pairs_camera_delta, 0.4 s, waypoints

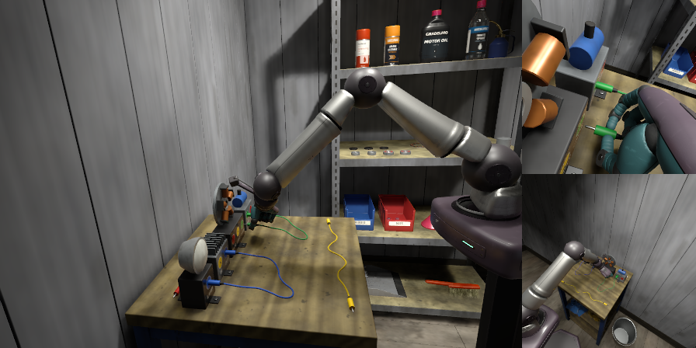R -24 175 1028, -29 88 38, 29 -30 91, 1, tips 18 35 106, 20 56 108, 6 45 63, -10 43 56, -22 42 51. Base. Camera 498, -7 -96 -29

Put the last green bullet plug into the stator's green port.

position x=-10 y=+0 z=+1 rotation rx=-0.5 ry=+1.5 rz=-1.0 grip=-1 thumb thumb_x=+1 thumb_y=+10 thumb_z=-5 index index_x=+1 index_y=-9 index_z=-5 middle middle_x=+0 middle_y=+0 middle_z=+1 ring ring_x=+0 ring_y=+0 ring_z=+0 little little_x=+1 little_y=-1 little_z=+0 | base forward=+0 left=+0 turn_left=+0.0
